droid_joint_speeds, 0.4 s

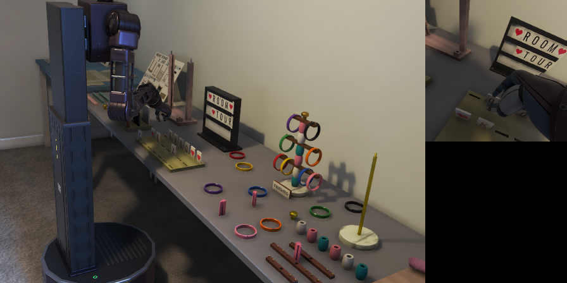R joints -10 11 -45 114 -19 -62 62, 325 48 106, 4 34 -94, 100 -10 1, 7, tips 13 25 105, 13 54 105, 5 36 62, -8 34 56, -18 33 51. Torso joints 784. Base. Camera -499 -1739 738, 49 80 -35, 86 -51 6

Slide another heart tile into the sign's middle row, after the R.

[-0.10, -0.16, -0.08, -0.26, -0.27, 0.18, 0.13, 0.92, 0.000, 0.000, 0.000, 0.000, 0.000, 0.000, 0.000, 0.000, 0.000, 0.000, 0.000, 0.000, 0.000, 0.000, 0.000, 0.000, 0.000, 0.000, 0.000]
